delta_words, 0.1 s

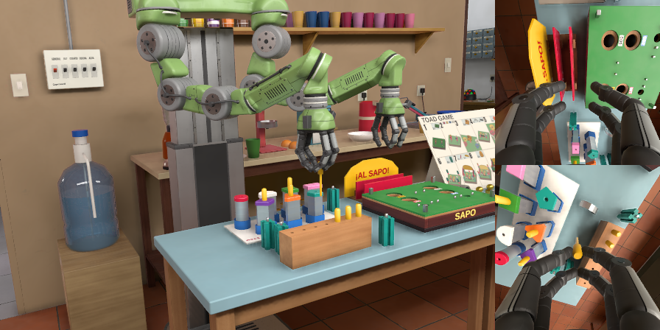R 168 235 1105, 0 100 -1, 79 -1 -62, 10, tips 18 -13 146, 18 13 147, -18 6 144, -18 -7 144. L 456 236 1429, 0 100 0, 40 0 -92, 37, tips 18 27 147, 18 -26 147, -18 -26 146, -18 27 147. Base. Camera 1236, -1 20 98, 100 5 0

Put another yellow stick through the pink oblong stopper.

R right 1 up 1 away 55 ccw 2 close 10t500507497i500490496m500497499r500503499 L right 0t500500500i500500500m500500500r500500500 B500500500
